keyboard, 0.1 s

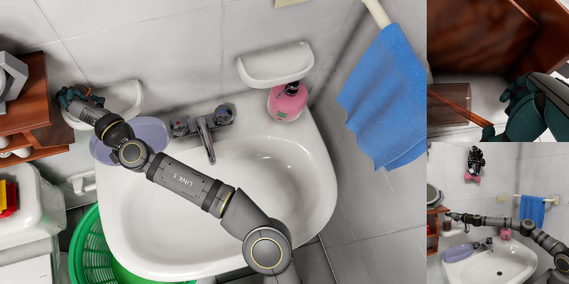R -305 660 386, -27 38 89, -80 -59 1, 25, tips 13 13 90, 13 66 92, 5 36 62. Camera 966, -1 93 37, 100 1 0

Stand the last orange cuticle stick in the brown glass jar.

> d4 r5 s2
